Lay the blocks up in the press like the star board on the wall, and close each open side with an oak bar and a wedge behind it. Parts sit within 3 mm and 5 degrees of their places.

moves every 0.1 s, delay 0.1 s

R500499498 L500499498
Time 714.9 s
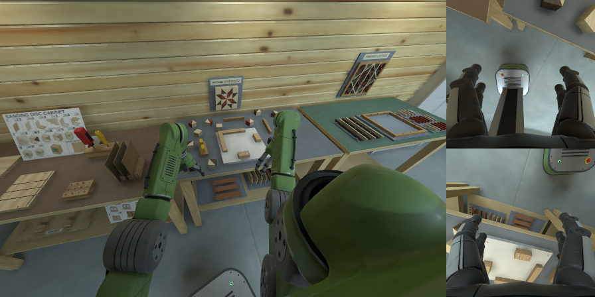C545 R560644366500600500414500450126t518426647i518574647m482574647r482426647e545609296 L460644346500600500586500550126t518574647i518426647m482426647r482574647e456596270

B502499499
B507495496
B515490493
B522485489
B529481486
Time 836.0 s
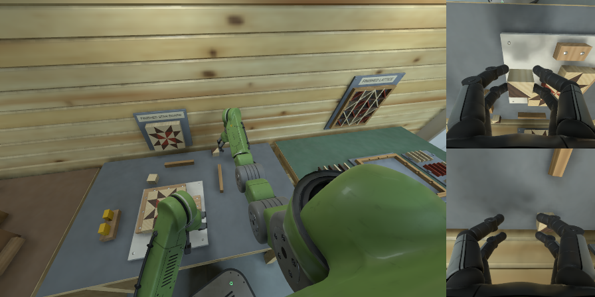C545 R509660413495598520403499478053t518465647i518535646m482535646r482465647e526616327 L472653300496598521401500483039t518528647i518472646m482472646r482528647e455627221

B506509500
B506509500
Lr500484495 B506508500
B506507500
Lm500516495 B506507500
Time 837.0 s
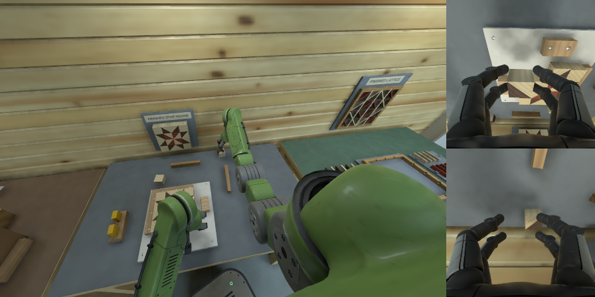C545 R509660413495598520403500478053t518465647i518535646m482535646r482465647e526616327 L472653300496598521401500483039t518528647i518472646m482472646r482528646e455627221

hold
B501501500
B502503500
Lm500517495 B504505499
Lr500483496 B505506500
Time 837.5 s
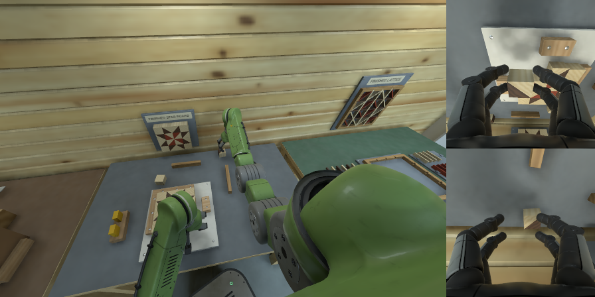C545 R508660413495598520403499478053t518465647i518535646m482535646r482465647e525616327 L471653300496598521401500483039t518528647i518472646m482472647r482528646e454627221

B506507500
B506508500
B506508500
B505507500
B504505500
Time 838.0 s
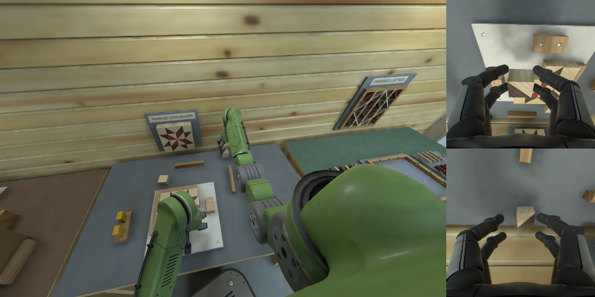C545 R509660413495598520403500478053t518465647i518535646m482535646r482465647e526616327 L472653300496598521401500483039t518528647i518472646m482472647r482528647e455627221

B503504500
Lr500483495
hold
hold
hold
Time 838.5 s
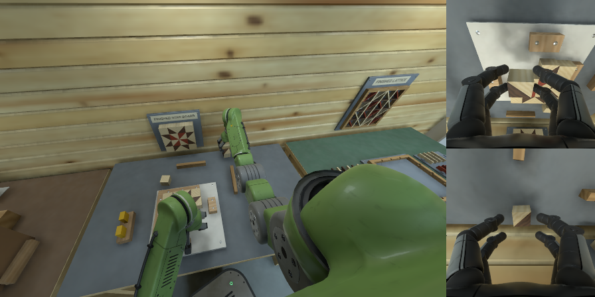C545 R509660413495598520403500478053t518465647i518535646m482535646r482465647e526616327 L472653300496598521401500483039t518528647i518472646m482472647r482528647e455627221

hold
Lm500518495
hold
Lr500482495
hold
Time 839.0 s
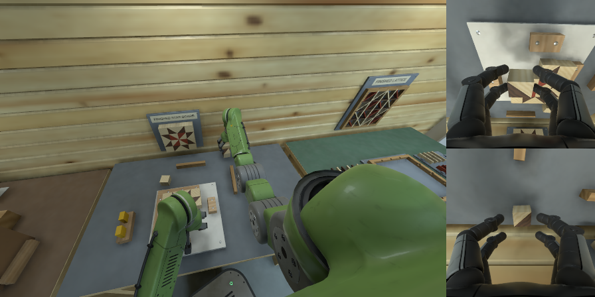C545 R509660413495598520403499478053t518465647i518535646m482535646r482465647e526616327 L472653300496598521401500483039t518528647i518472646m482472647r482528647e455627221

R500501499 L500501499
R498511499 L499510499
R497521500 L498520500
R497527500501499500500 L497525501
R497528499t500503500i500498500m500497500r500503500 L498525502
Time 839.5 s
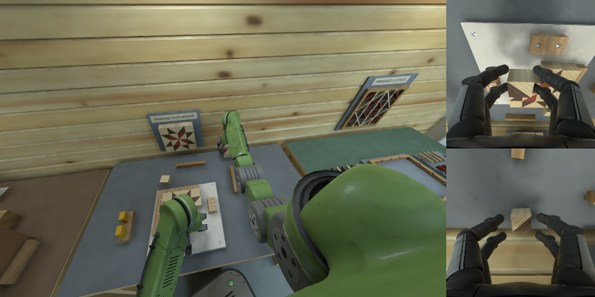C545 R508666414495598520403499477053t518465647i518535646m482535646r482465647e526617327 L471659301496598521401500483039t518528647i518472646m482472647r482528647e455630221

R499524498t500505500i500495500m500495500r500505500 L498523503
R500516499t500505500 L499520504t500503500i500497500m500515495r500485495
R500508499t500505500i500495500m500495500r500505500 L499516503t500507500i500493500m500510496r500490496
Rt500502500i500498500m500498500r500502500 L499513502t500507500i500493500m500508497r500492497
R499500498t500505499i500493499m500493499r500508499 L499507501m500507497r500493497
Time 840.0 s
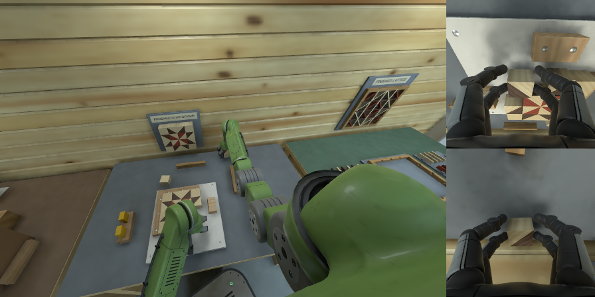C545 R507676414495598520403500477043t518471647i518530646m482530646r482470647e526621326 L471670303496598521401500483047t518532647i518469646m482472646r482528646e454636220

R499499498t500508498i500488497m500488497r500513497 L499503499m500506498r500494498
R500496499t500508498i500488497m500487497r500514497 Lm500505498r500495498
R500491499t500498501i500503501m500499500r500501500 Lm500503499r500496499
R500484499 Lm500502499r500497499
R500478498m500498500r500501500 Lm500501500r500498500
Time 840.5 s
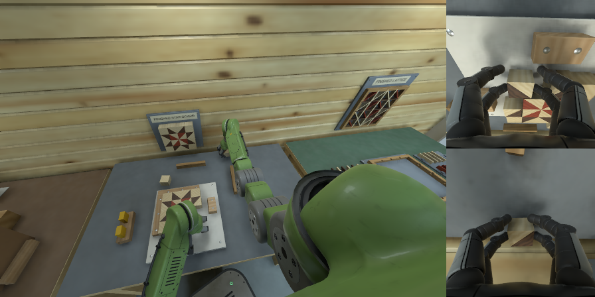C545 R507674414495598520403499477029t518477646i518522645m482529646r482471647e526620325 L470672303496598521401500483053t518535647i518465646m482471645r482529645e454637220

R500473498500500499500m500497500 Lm500501500r500499500
R500470499t500499500r500503500 Lm500500501r500501500
R499473499 Lm500499501r500502501
R499480498m500496500 Lm500498501r500503501
R498489494500498500500r500504499 Lm500497501r500503501
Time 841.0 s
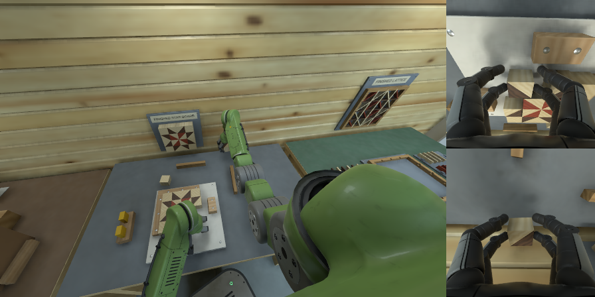C545 R507661414495598521403500477039t518473647i518527646m482529647r482471647e525617327 L470671303496598521401500483053t518535647i518465646m482469646r482530646e454637220

R497496488500495500500 Lm500496500r500504500
R495499481500492500500m500496499 L500499499499500502500r500503500
R494499475500490500500m500495499r500504499 L501498499499500504500
R493499471500488500500r500505499 L502496499498500510500m500499500
R492499470499487500500 L502495499498500516500
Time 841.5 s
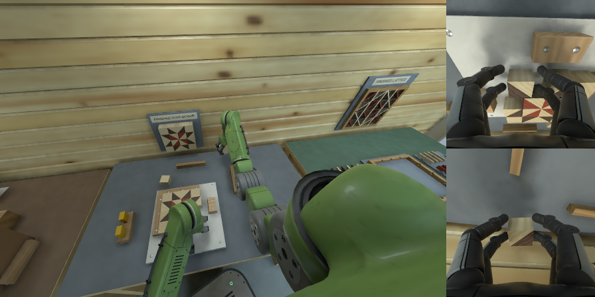C545 R505659405493598520406500465039t518473647i518527646m482529647r482471647e526620322 L471671303492598519402495483053t518535647i518465646m482466646r482534646e455636221

R492499470499487500500m500494498 L501495500497500519500
R492500469500487500500 L499495500497500518500
R492500469500487500500r500506498 L492497498498500512500
R491499469499487500500 L485499496
R490499469499487500500 L481500495
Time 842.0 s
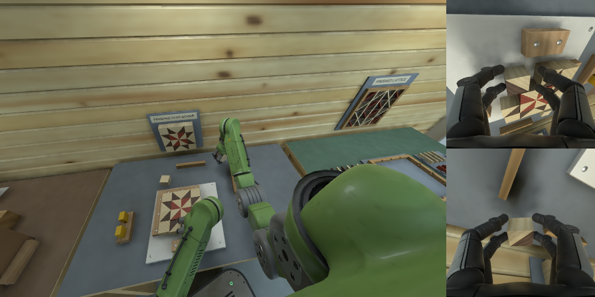C545 R501659390488598518418500443039t518473647i518527646m482528647r482471647e526626310 L468669303465593515407468484054t518535647i518465646m482465646r482534646e458631226

R491499469500487500500m500494499r500507499 L482499495
R492499469500487500500r500507499 L488499497
R492500469499487500500m500493499 L495499498
R492500470499487499500 L502495500
R492500470499486499500 L506490500
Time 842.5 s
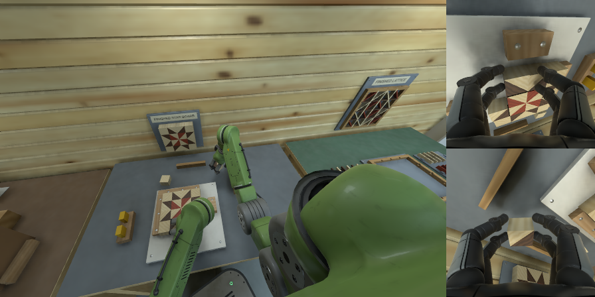C545 R496659374484598514433500425039t518473647i518527646m482529647r482472647e527630299 L462669302466593515407468484054t518535647i518465646m482464647r482534646e456632224

R491499469500486500500r500507498 L505485500
R492499469500487500500m500492498r500508498 L501483500
R492499469499487500500 L495483506500500499500
R492500470499487500500 L490486514501500498500
R491500470499487500500 L485492523501501496500
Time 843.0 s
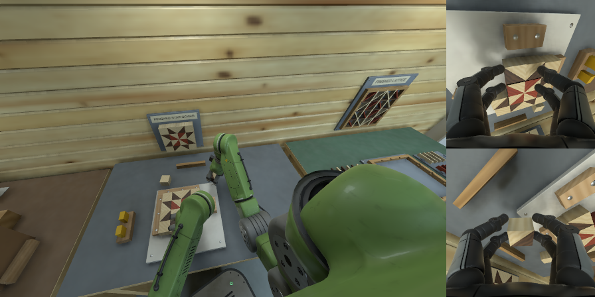C544 R492659358482598510454501411039t518473647i518527646m482529647r482472646e529631288 L462661305467593515406469484054t518535647i518465646m482465646r482534646e457628226

R492500470500487500500 L480497530501502496500
R492500470500487500500m500491498r500508499 L476499536501502495500
R492499470499487500500 L474499539501502495500e496497531
R492499469499487500500r500509499 L473499540502502494500e493495533
R492499469500487500500 L473499540502502494500e491495534
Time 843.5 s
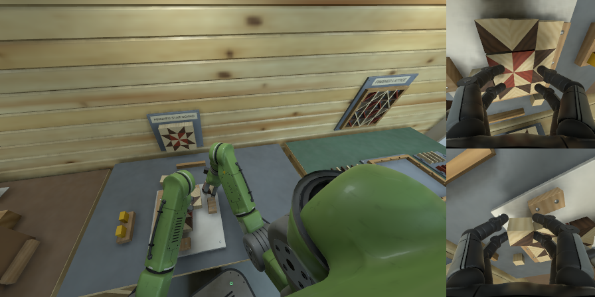C545 R488660342480598505476501403039t518473647i518527646m482528647r482471647e531631278 L451660323475595516404477486054t518535647i518465646m482465646r482534646e457628239

R492500469500487501500m500491498 L473499540502502495500e490494534
R491500469499487501500r500509498 L473498541502502495500
R492500470499487500500 L474499540502502494500
R492499470499487500500r500510497e508493487 L474499540502502494500
R492499471500487500500m500490498e509492487 L473499540502502494500
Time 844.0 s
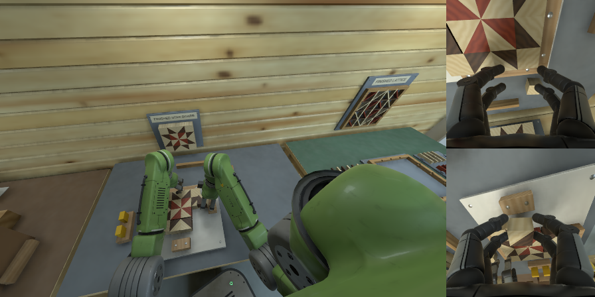C545 R483659326479598500500500400039t518473647i518527646m482528647r482472647e535630269 L437660345486597518401488489054t518535647i518465646m482465646r482534646e451623258

R493500474500489500500e508493489 L474499540502502495500
R495500479500491500500 L475501537502502495500
R496499484499493500500 L478503534502501495500
R497499489499496500500m500489497 L482506528502501496500
R499500494500498500500 L487509521502501497500
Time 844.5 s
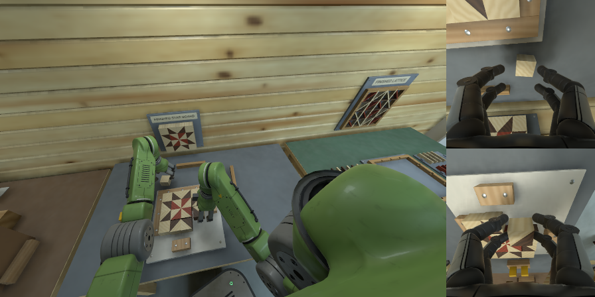C545 R480660315480598497517500401039t518473647i518527646m482529647r482472647e539628263 L424661364496598519400498492054t518535647i518465646m482465646r482534646e442613276

Rr500510497 L492507512
R500499498 L496504505
R500499498r500511497
Rm500489497 L501500499500500500500
hold
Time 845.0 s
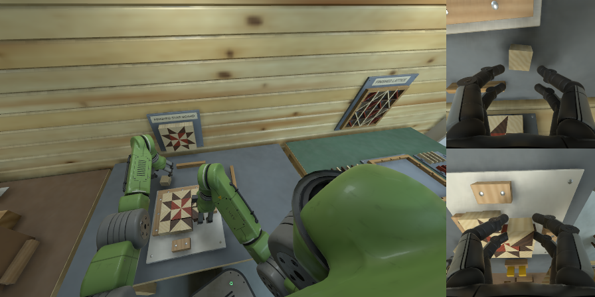C545 R480660314480598497518500402039t518473647i518527646m482528647r482472646e540628262 L421664369498598521400500492054t518535647i518465646m482465646r482534646e439609281

hold
L500500499
hold
R500504499r500512497 L501503499500502500500
R500513499499499501500m500488497 L502510500501504500500
R499519499 L502516501501505500500
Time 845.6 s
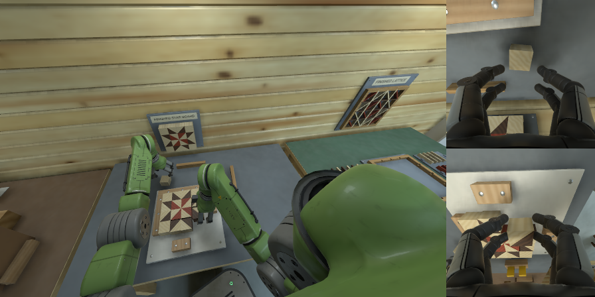C545 R480660314480598497518500402039t518473647i518527646m482528646r482472646e540628262 L422665370499598520400500494054t518535647i518465646m482465646r482534646e439609281

R496521499 L501518501500504500500
R495519498t500494500i500506500m500494498r500506498 L500515500500503500500t500494500i500505500m500505500r500495500
R495515498t500492500i500508500m500497499r500503499 L501512499t500489500i500511500m500511500r500489500
R497509498m500499499r500502499 L501507498t500488500i500512500m500512500r500488500
R499504498t500497500i500504500m500500499r500501499 L500503499t500499500i500501500m500501500r500499500
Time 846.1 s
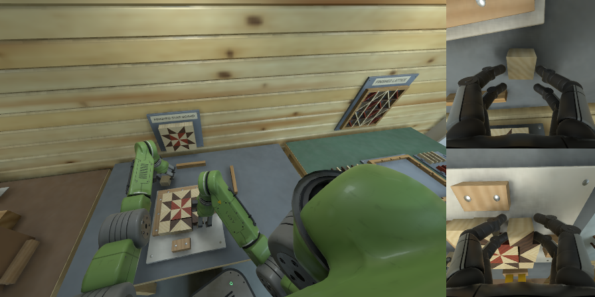C545 R478670314479598495519499402047t518468647i518531646m482529646r482471646e540634262 L422673370500598521400500500045t518530647i518469646m482469647r482531646e438611281

R500501499m500500499r500500499 L500502498t500498499i500504499m500502499r500499499
Rm500501499r500499499 Lt500494497i500510497m500505498r500495498
R500500500501500500500m500502500r500498500 L500498499t500491497i500513496m500510497r500491497
R500498499503500500500m500503500r500497500 L500494499i500512497
R501497497508500501500m500503501r500496501 L500488499t500489497i500515496m500508498r500492498
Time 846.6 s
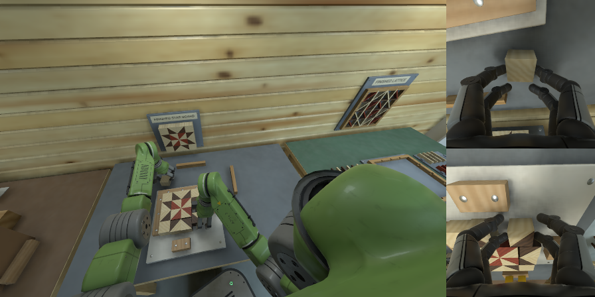C545 R478672314479598496519500402054t518465647i518535646m482531645r482470645e540634262 L422674370500598521400500500041t518528646i518471646m482478645r482522645e438611282

R501496496514500502500m500503501r500496501 L501481498t500489498i500515497r500495499
R500496496518500503500m500503501 L501475498
R499495497519500504500 L501471498
R498496502515500504500 L500472499
R497497511508500502500 L500477499
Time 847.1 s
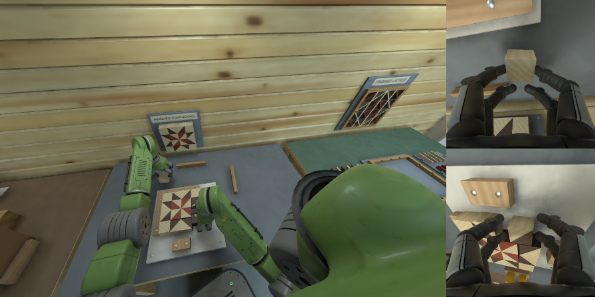C545 R478670314475595520518525405054t518465647i518535646m482534647r482466646e549637255 L422664370500598521400500500040t518527647i518471647m482486643r482515643e438609282

R496499516 L499486499
R496500518 L499494499
R497500514
R499499508
R501497500
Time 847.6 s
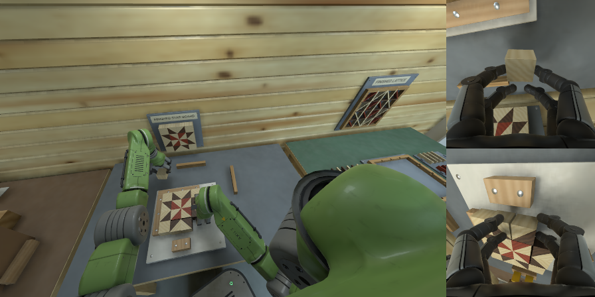C545 R476669322474593526518531407054t518465647i518535646m482535647r482465646e546638257 L422658370500598521400500500040t518527647i518471647m482486643r482514643e438606282

R501492494m500499500
R501487492t500506500i500495500m500499500r500505500
R501483495t500511500i500489500r500511500
R500482503499500500500t500503500i500496500m500495500r500504500 L503499496500502500500
R498484511t500505498i500491498m500487498r500509498 L507499491500505500500
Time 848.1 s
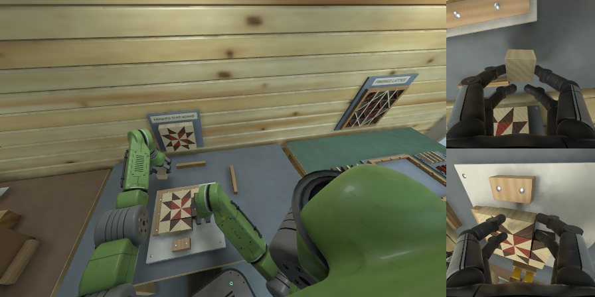C545 R476665321474593526518532407045t518470647i518531646m482536647r482469647e546637257 L422658370500598521400500500040t518527647i518471647m482486643r482514643e438606282

R497489521497501499500t500503500i500498500m500495500r500503500 L513499483500509500500
R497495531496501499500i500496500m500495500r500504500 L519500476500513500500
R496498539495500499500t500503501i500498501m500496501r500502501 L524500471500517500500
R495499544495500499500 L527500468500519500500
R495499546495501499500t500502500m500498500 L529499467500519500500
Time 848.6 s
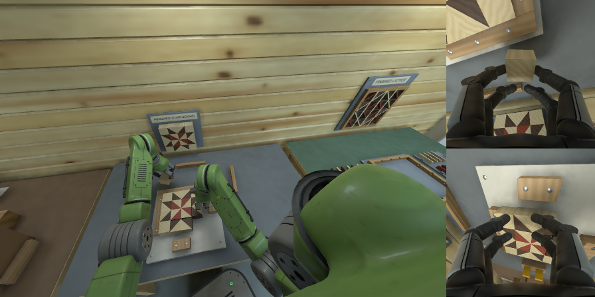C545 R475660334475595521517525405033t518476647i518525646m482527647r482476646e535635268 L430658361504598521402500519040t518527647i518471647m482486643r482514643e442613274

R496499547495501499500t500506498i500493498m500494498r500507498 L530500467499520500500
R495499547496500499500t500501500i500499500m500499500r500501500 L529500466499520500500
R495499546496500499500t500499500r500499500 L529500466499520499500
R495499546496501499500 L529500466499520500500
R495500546495501499500e490492525 L530500466499520500500e509501475
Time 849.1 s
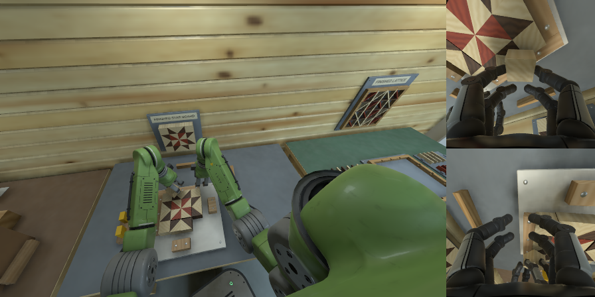C545 R472660359477597511518515403027t518479646i518521646m482523646r482479646e523628290 L445658344510598519414499552040t518527647i518471647m482486643r482514643e447620259

R495500547495501499500 L530500466499520500500
R494499547495500499500 L529499466499520500500
R494502546496500499500 L529500466499520499500
R495508543496501500500 L529500466499520499500
R496511536497501500500 L530500466499520500500
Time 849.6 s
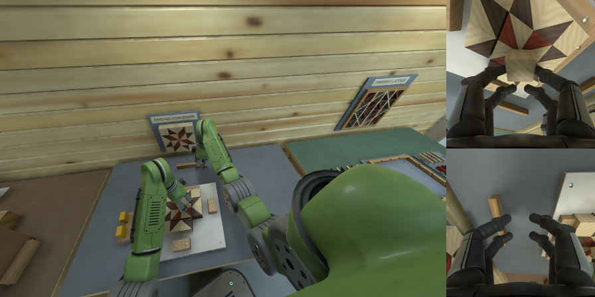C545 R470662383479598501517505402029t518477646i518522646m482523647r482477646e515617314 L461658327516598514438499578040t518527647i518471647m482486643r482514643e452622245

R497512527498501500500 L530500466499520500500
R497509517499501500500 L529500467499520500500
R498505509 L526500469500519500500
R498503503501500500500 L523500472500516499500
L518500478499512499500
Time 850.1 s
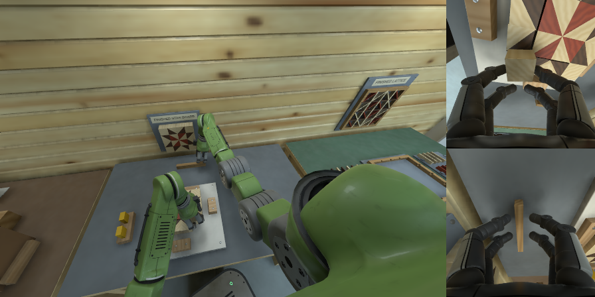C545 R468666397479598496516499401029t518477646i518522646m482523647r482477646e511608328 L476658310519598508469499595040t518527647i518471647m482486643r482514643e455623232

L512500486499508500500
L506500492499505500500
L503499496
hold
L500500498
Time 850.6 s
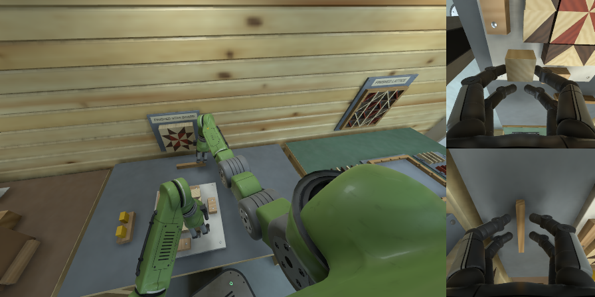C545 R468667397479598496516500401029t518477646i518522646m482523647r482477646e511608328 L481658303520598504482500598040t518527647i518471647m482486643r482514643e456622229

hold
hold
R501507498 L500508499t500486496i500521494m500504499r500495499
R501515498 L499517500t500485495i500522493m500506498r500494498
R501519498500501499500 L497521499
R500518499t500502500i500498500m500497500r500502500 L495520499t500489497i500517495m500502499r500498499
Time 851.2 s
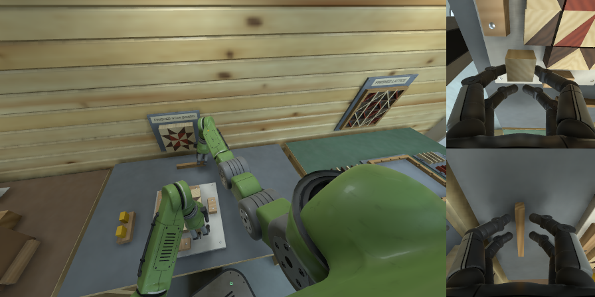C545 R468671397479598496516500401029t518477646i518522646m482523647r482477646e511609328 L481663303520598504482500598040t518527647i518471647m482489642r482510642e455624228

R500515498t500504500i500496500m500495500r500508500 L495517498t500496499i500506499m500498501r500502501
R500510498t500504500m500495500r500506500 L496512498t500501500i500499500m500496501r500504501
R500505498t500504500i500496500m500495500 L498507498t500501500i500499500m500495501r500505501
R501502499t500504500i500496500m500495500r500504500 Lt500502500i500498500m500496501r500504501
Rt500504500i500496500m500495500 L500500499502500500500t500502500i500498500m500496501r500504501
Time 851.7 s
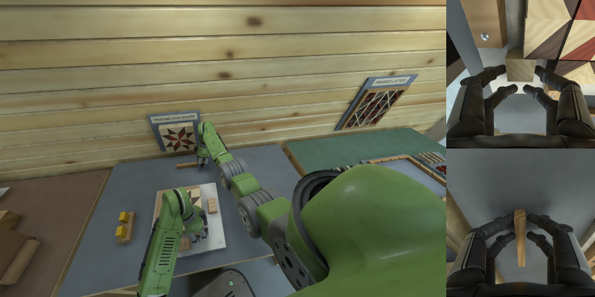C545 R468678397480598496515500401020t518482646i518518646m482518647r482483646e511611328 L479670303520598504482500598043t518529647i518469647m482487642r482513642e455628226

R500499499t500501500i500498500m500498499r500502500 L500498498505500501500t500506500i500495500m500491502r500509502
Rt500504498i500493497m500492496r500507497 L500497496511500502500t500507500i500493500m500483503r500517503
R500497498t500509496i500486494m500484493r500515494 L500497495516500503500t500504500i500495500m500483503r500517503e496514470
R500494498t500512495i500482492m500481492r500518492e500498500 L500496495519500504500i500498500m500487502r500513502e494515467
R500491498r500518492 L500495498518500503500i500501500m500493501r500507501
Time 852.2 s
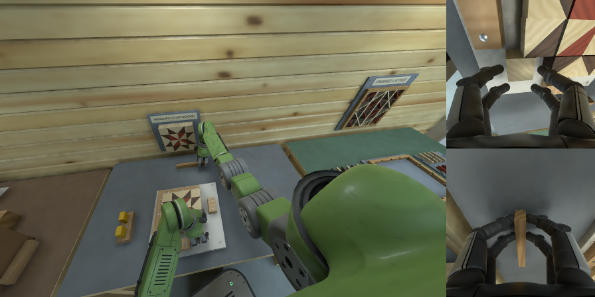C545 R468676397480598497515500401014t518485646i518515645m482514646r482485646e511610328 L479668302517596521482482597056t518535647i518463647m482471646r482529646e454630218

R500484499 L499495506512500502500
R500480499r500518492 L497499513m500498500
R500473500 L497500515r500501500
R500470499 L498500512i500501500
R500468499 L499499507
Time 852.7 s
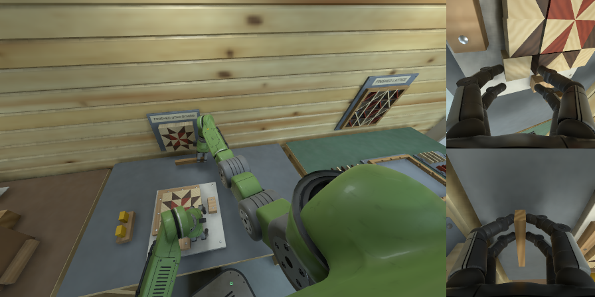C545 R468666397480598497515500401013t518485646i518514645m482514646r482485646e511608328 L478667308515593534483468593055t518535647i518464647m482466646r482534646e453634214

R500469498
R500473498 L500495496
R500479498 L500490492t500497500i500503500m500502500r500498500
R500488498 L495485494500497500500t500491500i500508500m500508500r500492500
L489481499499493500500t500488500i500512500m500512500r500488500
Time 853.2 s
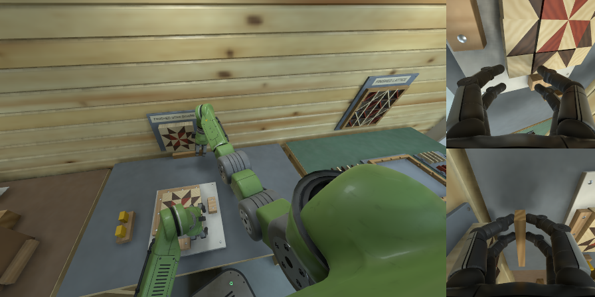C545 R468653397480598497515500401013t518485646i518514645m482514646r482485646e511602328 L478664308514593535483468593052t518534647i518466647m482466646r482534646e453633215

R500499495500502500500 L481475502498489500500t500495500i500505500m500504500r500496500
R500499490500505500500 L474472502497486501500t500495499i500508498m500507499r500493499
R500499484500508500500 L469479502497483501500t500497500i500502500m500501500r500499500
R499498479500509501500 L467489502496482501500t500497500i500503500m500502500r500498500
R499499476500511500500 L466495502496481501500t500493498i500510498m500509498r500491498
